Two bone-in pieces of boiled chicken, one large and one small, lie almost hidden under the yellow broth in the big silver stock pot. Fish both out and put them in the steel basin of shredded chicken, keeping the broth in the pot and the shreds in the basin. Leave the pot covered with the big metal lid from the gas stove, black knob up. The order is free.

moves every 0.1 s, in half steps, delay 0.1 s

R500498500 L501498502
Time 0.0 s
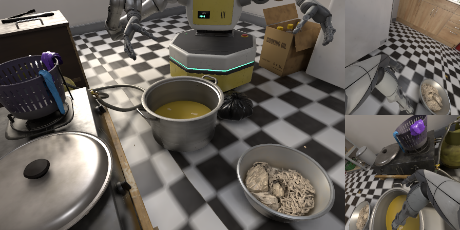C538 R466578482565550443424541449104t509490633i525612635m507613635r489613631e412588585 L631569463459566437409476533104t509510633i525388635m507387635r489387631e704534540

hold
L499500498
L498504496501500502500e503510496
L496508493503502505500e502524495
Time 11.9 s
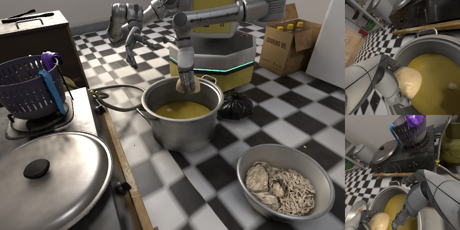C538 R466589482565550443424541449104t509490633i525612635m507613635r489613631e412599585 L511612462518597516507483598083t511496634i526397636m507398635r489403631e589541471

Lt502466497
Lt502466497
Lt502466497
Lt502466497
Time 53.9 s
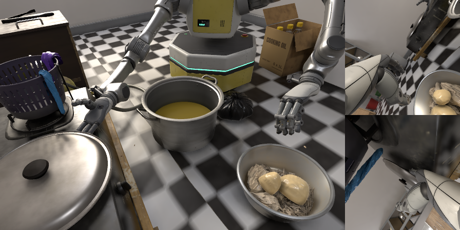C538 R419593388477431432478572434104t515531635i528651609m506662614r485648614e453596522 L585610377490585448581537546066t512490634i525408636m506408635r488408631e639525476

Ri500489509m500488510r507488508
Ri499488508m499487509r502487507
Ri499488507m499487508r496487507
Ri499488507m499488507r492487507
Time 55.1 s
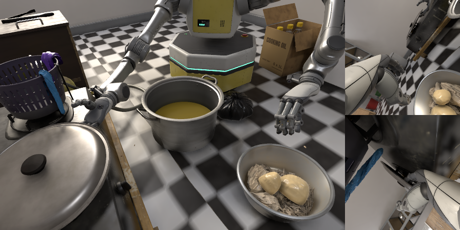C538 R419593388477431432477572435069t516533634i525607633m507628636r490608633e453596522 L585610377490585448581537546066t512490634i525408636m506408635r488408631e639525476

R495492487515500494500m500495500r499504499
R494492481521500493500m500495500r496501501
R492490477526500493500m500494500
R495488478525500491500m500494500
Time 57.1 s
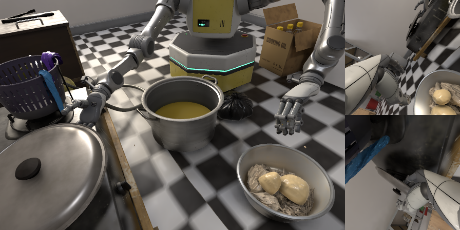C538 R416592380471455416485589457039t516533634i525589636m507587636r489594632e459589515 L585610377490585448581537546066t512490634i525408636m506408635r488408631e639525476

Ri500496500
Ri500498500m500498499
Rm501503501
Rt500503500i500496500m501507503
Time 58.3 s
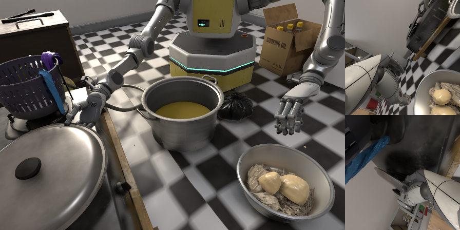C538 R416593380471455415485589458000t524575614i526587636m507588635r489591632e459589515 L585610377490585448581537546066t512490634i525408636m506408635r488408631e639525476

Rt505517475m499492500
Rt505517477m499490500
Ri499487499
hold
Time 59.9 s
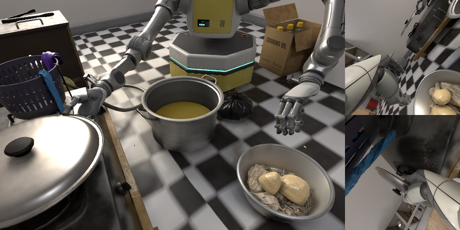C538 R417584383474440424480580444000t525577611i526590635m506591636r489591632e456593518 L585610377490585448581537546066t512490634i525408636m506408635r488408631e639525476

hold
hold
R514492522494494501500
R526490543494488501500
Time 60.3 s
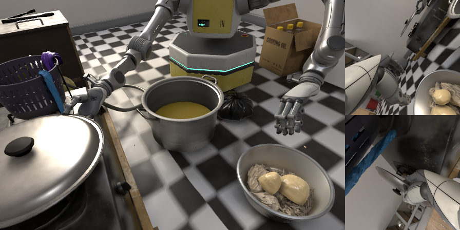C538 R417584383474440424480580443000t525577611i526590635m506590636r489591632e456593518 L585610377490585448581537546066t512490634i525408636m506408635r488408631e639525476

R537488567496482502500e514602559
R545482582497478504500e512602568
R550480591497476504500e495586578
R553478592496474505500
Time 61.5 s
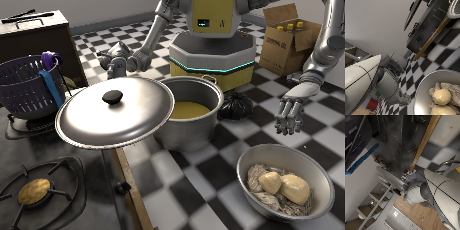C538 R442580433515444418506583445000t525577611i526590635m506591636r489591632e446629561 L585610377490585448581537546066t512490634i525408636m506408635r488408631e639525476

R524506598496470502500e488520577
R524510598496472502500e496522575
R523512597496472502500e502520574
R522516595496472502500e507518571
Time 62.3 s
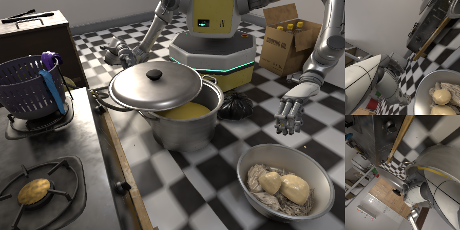C538 R454587473547448429524585454000t525578611i526590635m506590636r489591632e441634593 L585610377490585448581537546066t512490634i525408636m506408635r488408631e639525476

R517536577498472501500e519514551
R515540569499474498500e518512545
R513540552499480498500e522512536
R509540536497488499500e524514528
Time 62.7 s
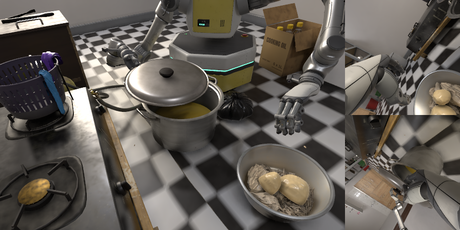C538 R458595489560450438531587460000t525577611i526590635m506591636r489591632e443635604 L585610377490585448581537546066t512490634i525408636m506408635r488408631e639525476

R505542522496494497500e527516520
R505544513e529518516
R504542507e529516511
R500542504e527516508
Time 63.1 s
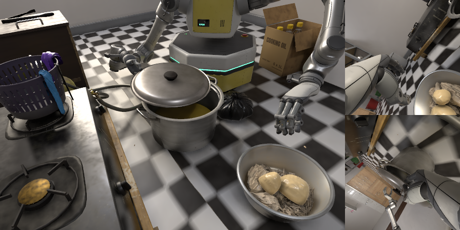C538 R459604494564450441532587462000t525577611i526590635m506591636r489591632e447638610 L585610377490585448581537546066t512490634i525408636m506408635r488408631e639525476

R501538502e523514504
R500530500498500496500e519510501
R500514500e513506499
Re509504500
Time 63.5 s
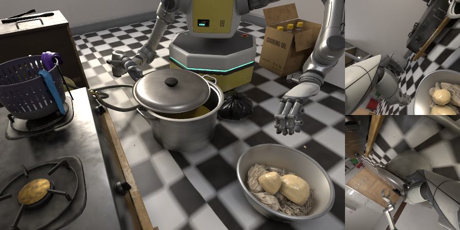C538 R459612495564450441533587462000t525578611i526590635m506591636r489591632e451640611 L585610377490585448581537546066t512490634i525408636m506408635r488408631e639525476

R503498501
hold
R500496500497500495500t500500501i500499500m500493499
R500496500t494473519i500499500m501489498
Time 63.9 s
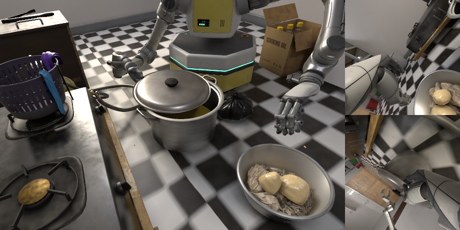C538 R459613495564450441533587462000t525578610i526590635m506590636r489591632e451640611 L585610377490585448581537546066t512490634i525408636m506408635r488408631e639525476

Rm501487497
Rt494473515m501487497
R498500501501500502500t495474508i500501500m500493498
Rt496478505m499501500
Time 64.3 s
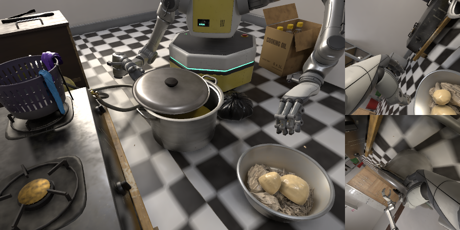C538 R459613495563448442534586461016t519552629i526590635m507579634r489591632e452640611 L585610377490585448581537546066t512490634i525408636m506408635r488408631e639525476

R501498502t497481502m498510502
Rt497485500m498513502
Rm498513502
Rt499495500m500510501
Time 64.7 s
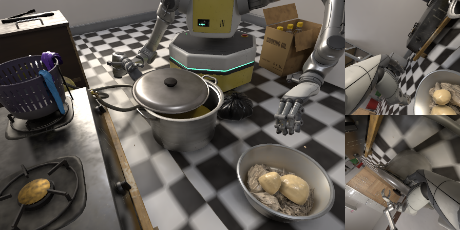C538 R459613495563449441533586462046t515526634i526590635m505587635r489591632e452640611 L585610377490585448581537546066t512490634i525408636m506408635r488408631e639525476

Rm501502501
Ri500499500m502494500
Rm501491499
R500500500
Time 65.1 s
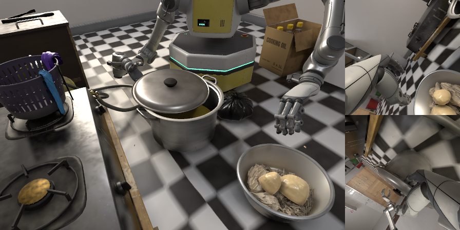C538 R459613495563449441533586462055t514521634i526591635m506593636r489591632e452640611 L585610377490585448581537546066t512490634i525408636m506408635r488408631e639525476

R496512502m500492498
R494526506m500491498
R492534507m500490498
R490534508m500493499
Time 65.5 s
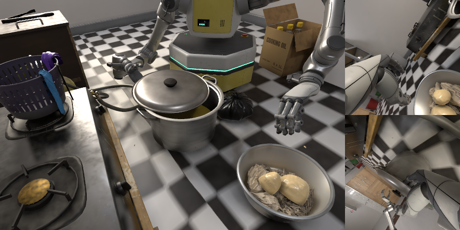C538 R459616495563449441534586462050t514521634i526591635m506584634r489591632e453640612 L585610377490585448581537546066t512490634i525408636m506408635r488408631e639525476

R490534508m501498501
R488534511m501505502
R480526518t500501500m500507501
R469514526t500503500
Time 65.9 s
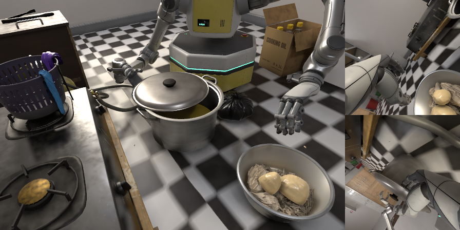C538 R457624497563449442534586462048t514521634i526591635m507580635r489591632e454641613 L585610377490585448581537546066t512490634i525408636m506408635r488408631e639525476

R459504534m499503499
R456500536m499502500e489492517
R461498533t500501500m500501500
R470498524t500501500m500499500
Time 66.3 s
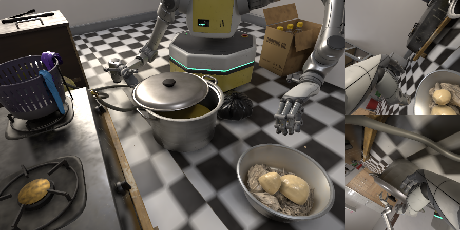C538 R449626503563449441533586462049t514524634i526591635m506587635r489591632e453640617 L585610377490585448581537546066t512490634i525408636m506408635r488408631e639525476

R484498513t500501500
hold
R500498500
hold
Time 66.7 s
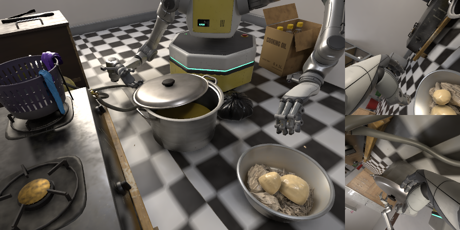C538 R445626507563449441533586462047t514525634i526591635m506586635r489591632e452639619 L585610377490585448581537546066t512490634i525408636m506408635r488408631e639525476

hold
hold
R516502512502500495500
R531506519502498492500
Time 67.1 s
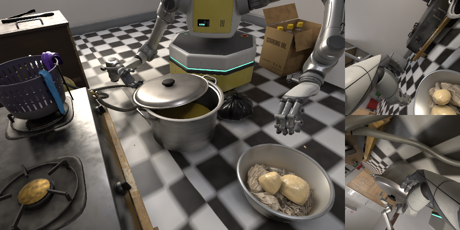C538 R445626507563449441534586462047t514525634i526591635m506586635r489591632e452639619 L585610377490585448581537546066t512490634i525408636m506408635r488408631e639525476

R536506512502498492500
R533502493
R529496482
R526490477
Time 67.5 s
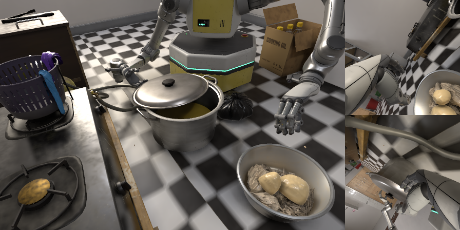C538 R451627508561447441538585463047t514525634i526590635m506586635r489591632e456640621 L585610377490585448581537546066t512490634i525408636m506408635r488408631e639525476

R527486474
R527484474
R523484476
R524482478
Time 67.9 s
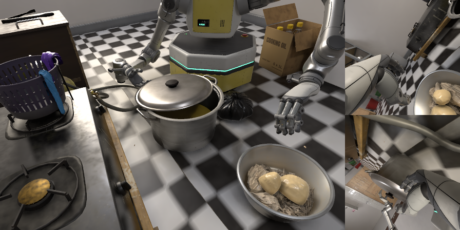C538 R457625503561447441538585463046t514525634i526589635m506586635r489591632e457641618 L585610377490585448581537546066t512490634i525408636m506408635r488408631e639525476

R524480478
R522482479
R521484480m501499501
R519488480
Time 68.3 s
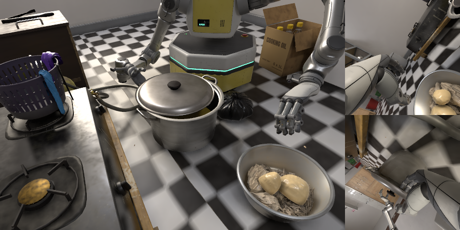C538 R461621498561447441538585463047t514525634i526590635m506586635r489591632e457642615 L585610377490585448581537546066t512490634i525408636m506408635r488408631e639525476

R519492480m501498501
R517496481m500497500
R510498490m499499500
Rm499501499
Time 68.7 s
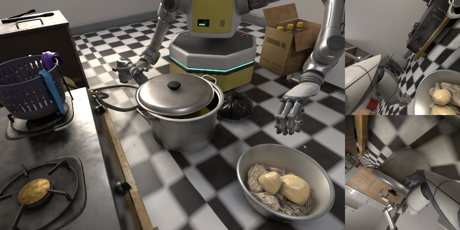C538 R465620494561447441538585463045t514525634i526588635m507585636r489591632e457643612 L585610377490585448581537546066t512490634i525408636m506408635r488408631e639525476

Rm499504499
Rm499506499
R502500499m500507500
R497510506m500507501
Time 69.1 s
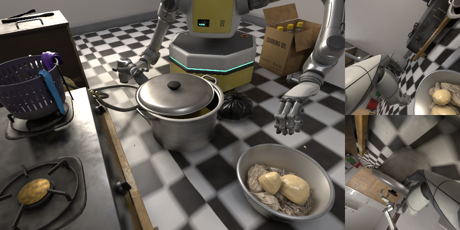C538 R465620494561448441538585463045t514525634i526587635m506585634r489591632e457643612 L585610377490585448581537546066t512490634i525408636m506408635r488408631e639525476

R491524512m501507502
R485540515m502505502e518508508
R484542516m501498501
R478530526m500495500
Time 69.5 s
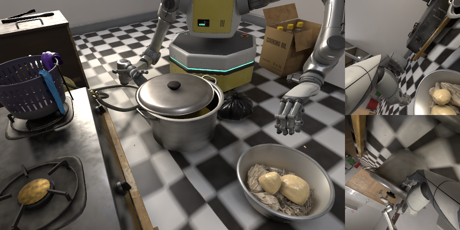C538 R464624496561447441538585463050t514525634i526590635m507592636r489591632e459643613 L585610377490585448581537546066t512490634i525408636m506408635r488408631e639525476

R466516534m499495499
R460504540
R462494539
R474476528
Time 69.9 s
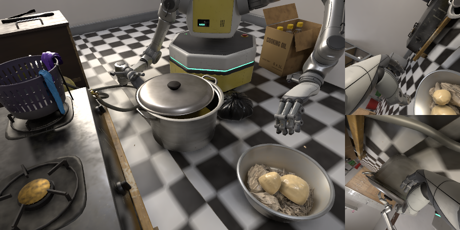C538 R457629502561447441538585463047t514525634i526590635m507586635r489591632e458643617 L585610377490585448581537546066t512490634i525408636m506408635r488408631e639525476

R484460516
R495456507
R497464504
R498478501
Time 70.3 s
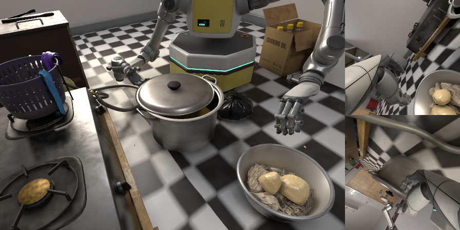C538 R454623506561447441538585464047t514525634i526590635m506586635r489591632e455640621 L585610377490585448581537546066t512490634i525408636m506408635r488408631e639525476

R500490500
hold
hold
R507496487
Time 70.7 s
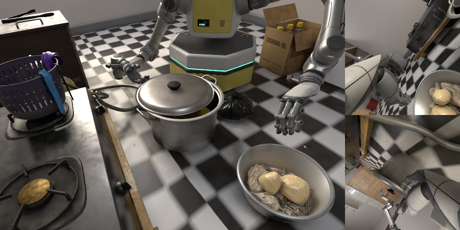C538 R454620506561447441538585463047t514525634i526590635m506586635r489591632e454640621 L585610377490585448581537546066t512490634i525408636m506408635r488408631e639525476

R513494474
R517494473
R519496476
R521496480
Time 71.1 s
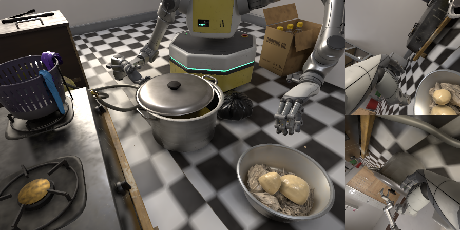C538 R456619502561447441538585463047t514525634i526590635m506586635r489591632e454640618 L585610377490585448581537546066t512490634i525408636m506408635r488408631e639525476

R521498480
R522498481
R522498481
R521498480
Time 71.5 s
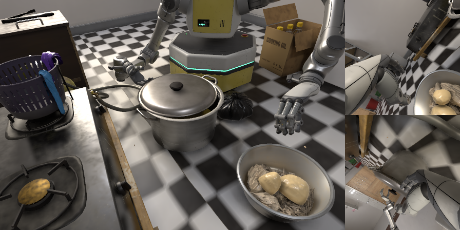C538 R460619498561447441538585463047t514525634i526589635m506586635r489591632e455641614 L585610377490585448581537546066t512490634i525408636m506408635r488408631e639525476

R519500480
R520500482
R518498483
R512498489
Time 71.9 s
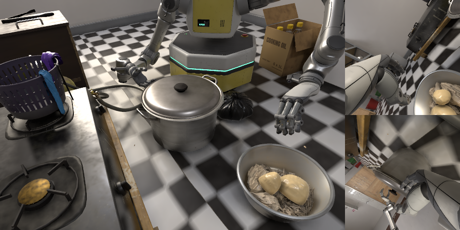C538 R464619494561447441538585463046t514525634i526589635m506586635r489590631e456642612 L585610377490585448581537546066t512490634i525408636m506408635r488408631e639525476

Rm500502501
Rm501505501
R504496498m501508502r499503500
R502496499i500502500m501507502r499502500
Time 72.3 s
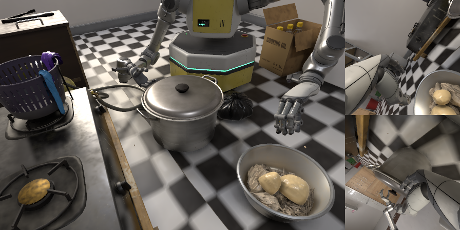C538 R465619493561448441538585464044t514525634i526587635m506583635r489589631e456642611 L585610377490585448581537546066t512490634i525408636m506408635r488408631e639525476

R491498509i500501500m500502500r500501500
R478496521i500499500m500500499r501499500
R465486535t499497500i499500500m500499499r501500500e495494521
R457476542t498491500i499504500m500504500r500504500
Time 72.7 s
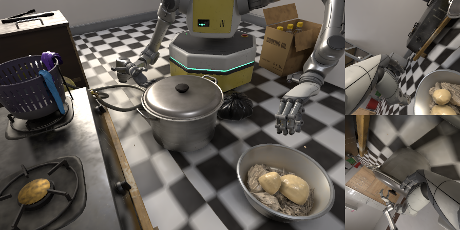C538 R463619495562448441538585464046t514525634i526588635m507585635r489591631e455642612 L585610377490585448581537546066t512490634i525408636m506408635r488408631e639525476

R453462547t498487500i499508500m500508501r500508500 L500498500
R449450548t498486500i500510500m500510501r500510500
R453448547t498488500i500510500m500511500r500510500
R457454542t498489500i500510500m500511500r500510500
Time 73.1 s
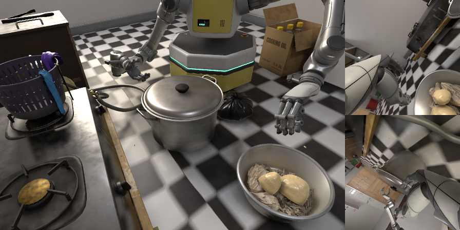C538 R453612504561448441538585464066t512512634i525596635m507592635r489598631e451638619 L585610377490585448581537546066t512490634i525408636m506408635r488408631e639525476

R469464531t498490500i500508500m500509500r500509500
R479476523r500504500
R491488512i500501500m500501500
R496494505i500498500r500498500
